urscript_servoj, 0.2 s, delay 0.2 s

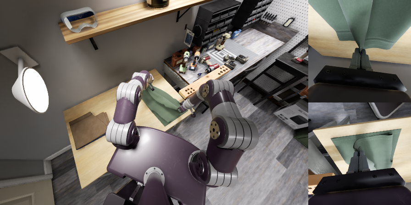R joints -14 37 47 79 52 12 -94, 441 -57 907, 11 19 -98, -85 53 1, 6. L joints 9 67 38 36 -51 23 83, 619 346 873, 33 37 -87, -73 68 0, 7. Torso joints 845. Base. Head 20 60. Camera 6 24 1704, 46 17 -87, 35 -94 0
servoj([-0.2455, 0.6472, 0.8265, 1.3864, 0.9084, 0.2041, -1.6478]) # right
rq_move(238) # right
servoj([0.1554, 1.1657, 0.6638, 0.6273, -0.8934, 0.4080, 1.4533]) # left
rq_move(236) # left
set_torso([0.845])
set_base([0.000, 0.000, 0.0000])
set_head([0.3523, 1.0510])

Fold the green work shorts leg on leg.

servoj([-0.1683, 0.7402, 0.9449, 1.1425, 0.9774, 0.2477, -1.7987]) # right
servoj([0.1384, 1.2868, 0.5788, 0.5676, -0.8583, 0.4287, 1.4272]) # left
rq_move(237) # left
set_base([0.000, 0.000, -0.0001])
